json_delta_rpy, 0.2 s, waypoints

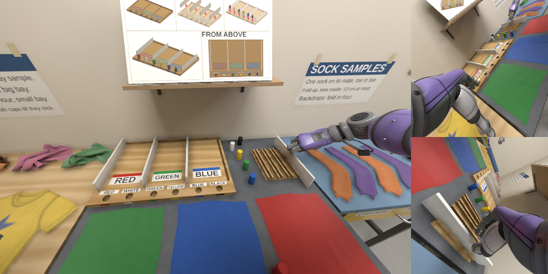R 390 -607 85, 46 -20 -86, 40 92 0, 21, tips 16 29 124, 23 65 126, 6 64 125, -10 40 66. L 400 300 202, 0 0 -100, -64 77 0, 96, tips 15 12 123, 21 -106 124, 4 -106 125, -13 -107 122. Base. Head -28 36. Camera 175 -41 491, 71 -38 -59, -47 -88 0

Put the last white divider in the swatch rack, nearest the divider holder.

{"right": {"position": {"x": 0.0, "y": -0.1, "z": -5.4}, "thumb": {"thumb_x": 0.1, "thumb_y": -0.7, "thumb_z": 0.0}, "ring": {"ring_x": 0.0, "ring_y": 0.1, "ring_z": -0.5}}, "left": {"position": {"x": -0.2, "y": -0.1, "z": -0.2}}}
